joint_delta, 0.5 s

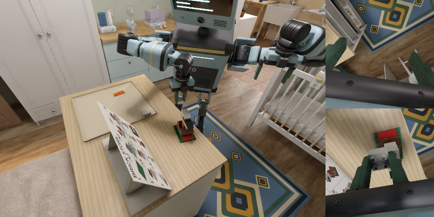R joints 134 23 -98 106 108 -85 51, 432 -55 1047, 0 0 -100, -49 87 0, 31. L joints 150 70 -87 120 -59 115 -123, 338 340 1185, 0 0 -100, 0 100 0, 110. Torso joints 431. Base. Camera 1100 17 1583, -72 -18 -67, -25 97 2

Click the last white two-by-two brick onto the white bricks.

R491435491436494516505469 L500501500500500500500500
